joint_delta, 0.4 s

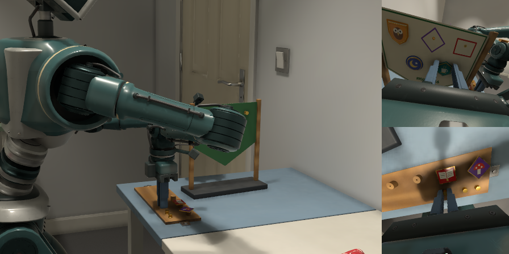R joints 73 32 -101 124 -113 82 -79, 304 -81 23, 0 0 -100, -11 -99 0, 10. L joints 46 32 -51 78 141 -58 -88, 510 20 179, -2 -100 0, -100 2 0, 32. Torso joints 364. Base. Camera -292 -1390 522, 45 87 -20, 89 -46 1

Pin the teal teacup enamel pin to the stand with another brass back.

R505564557504575447455490 L500500500501500501500469 B500500500
